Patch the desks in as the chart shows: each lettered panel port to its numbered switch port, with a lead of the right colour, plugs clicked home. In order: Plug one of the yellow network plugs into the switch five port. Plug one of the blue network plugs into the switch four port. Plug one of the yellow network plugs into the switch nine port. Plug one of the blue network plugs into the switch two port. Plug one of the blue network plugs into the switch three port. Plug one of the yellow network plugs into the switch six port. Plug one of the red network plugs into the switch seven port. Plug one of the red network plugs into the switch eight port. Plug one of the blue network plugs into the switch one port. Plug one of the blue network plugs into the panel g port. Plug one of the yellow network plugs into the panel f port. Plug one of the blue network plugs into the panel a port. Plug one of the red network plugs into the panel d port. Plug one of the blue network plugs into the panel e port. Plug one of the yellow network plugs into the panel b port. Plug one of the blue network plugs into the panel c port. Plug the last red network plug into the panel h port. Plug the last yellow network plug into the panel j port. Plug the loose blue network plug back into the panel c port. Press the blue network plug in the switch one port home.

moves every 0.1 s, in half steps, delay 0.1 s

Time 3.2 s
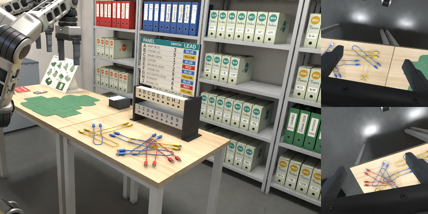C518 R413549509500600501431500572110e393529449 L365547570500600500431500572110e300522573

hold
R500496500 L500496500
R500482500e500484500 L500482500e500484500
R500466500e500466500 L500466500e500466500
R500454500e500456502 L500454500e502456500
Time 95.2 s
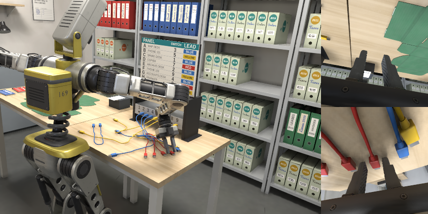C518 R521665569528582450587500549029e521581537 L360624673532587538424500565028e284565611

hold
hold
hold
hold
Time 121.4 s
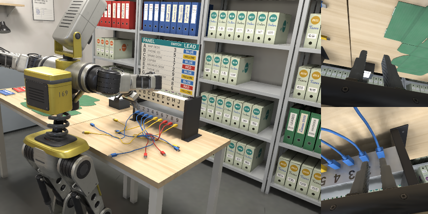C518 R469638661540583540429500570020e493580584 L360624673532587538424500565028e284565611

R578508401491560511500e550502453
R578508397492562513500e553504445
R576508398494562513500
R576510398496562513500
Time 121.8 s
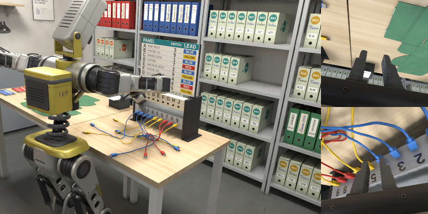C518 R484639640545588518464500593020e503580574 L360624673532587538424500565028e284566611

R576510398498562512500
R574510400500562512500
R572508402500562514500e541498414
R572508402502560514500
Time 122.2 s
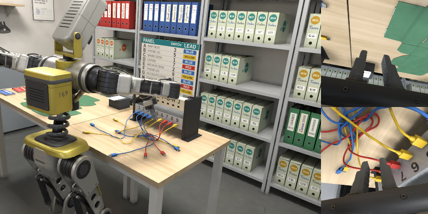C518 R500641619540592497508499600020e514582558 L360624673532587538424500565028e284566611

R572508402504560514500
R570508404504560512500
R571506406505560511500
R565512413507556509500
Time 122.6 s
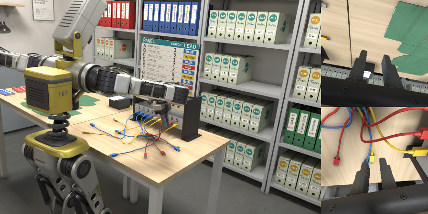C518 R515643598526595485551500586020e521581538 L360624673532587538424500565028e284565611

R560520420507550507500
R546532438505540505500
R531542458504526503500
R519548477502514502500e498504488
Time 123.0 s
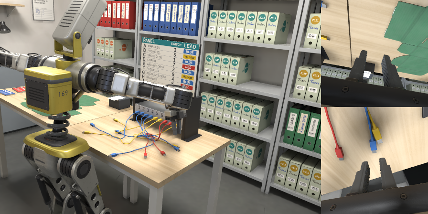C518 R528647582514598483579500562020e522580520 L360624673532587538424500565028e284565611

R511546489e500504500
R504534498
hold
hold
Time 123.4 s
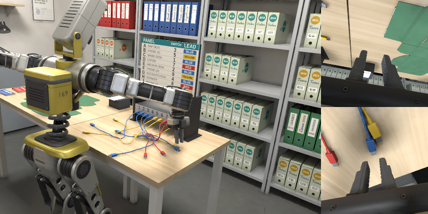C518 R530656578512598483582500557020e522581519 L360624673532587538424500565028e284566611

hold
hold
R501514496
R501530494
R501540492
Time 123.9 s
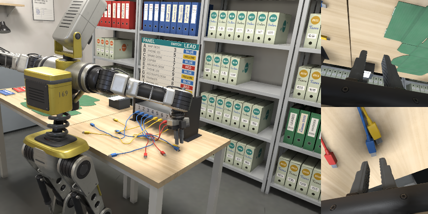C518 R530657578512598483582500557020e521582519 L360624673532587538424500565028e284566611

R501538494
R501532496
R500524498
R500512498
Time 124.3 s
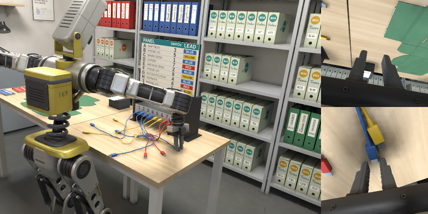C518 R531665577512598483582500557020e521584520 L360624673532587538424500565028e284566611

hold
R502500500
R502500500500500500480
hold
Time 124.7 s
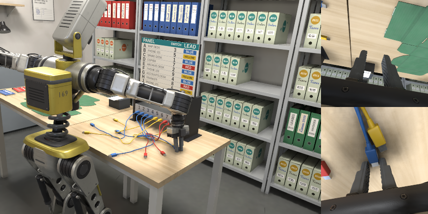C518 R531667577512598483582500557020e521585520 L360624673532587538424500565028e284566611

hold
hold
hold
hold
R492496497500510500500
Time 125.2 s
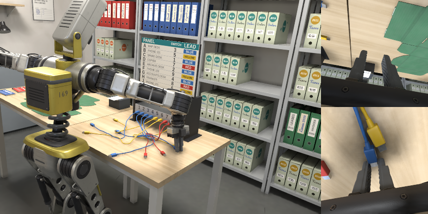C518 R531667577512598483582500557015e521585520 L360624673532587538424500565028e284566611

R483492492500522500500
R474494485500530500500
R469498482500532500500
R472500483500530500500
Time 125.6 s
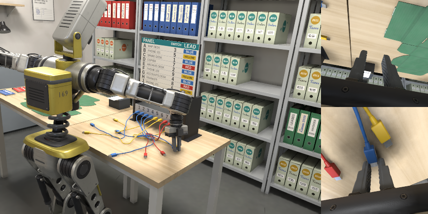C518 R527666574509598481590500543015e521585518 L360624673532587538424500565028e284566611

R476502487500526500510
R487502492500516500505
hold
hold
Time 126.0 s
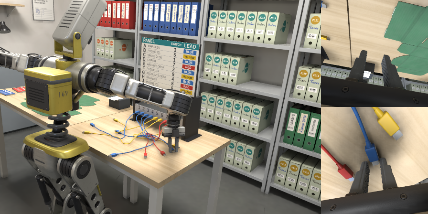C518 R523666572506598480596499528020e521585516 L360624673532587538424500565028e284566611

hold
hold
R500498500500500500506
R498484502
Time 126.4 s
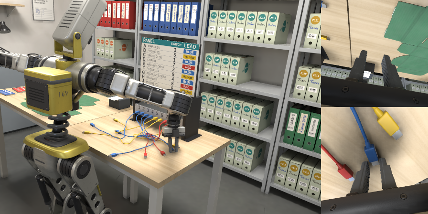C518 R523666572506598480596500528020e521585516 L360624673532587538424500565028e284566611

R499468504
R499452506
R499446506
R499448508
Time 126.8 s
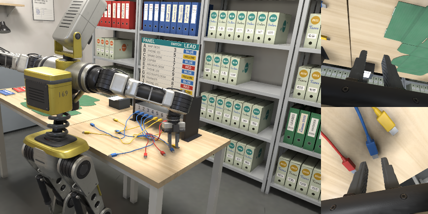C518 R523658573506598480596499528026e521583515 L360624673532587538424500565028e284566611

R497460506
R499476504
hold
hold
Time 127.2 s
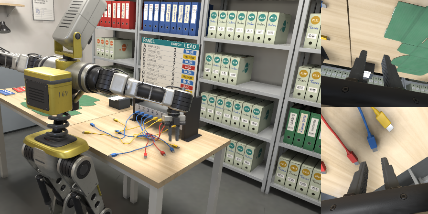C518 R522651574506598480596500528026e521581515 L360624673532587538424500565028e284566611

hold
R496508513492496499503
R493516523483492496500e503512556
R492520529481492494500
R491518527481492492500
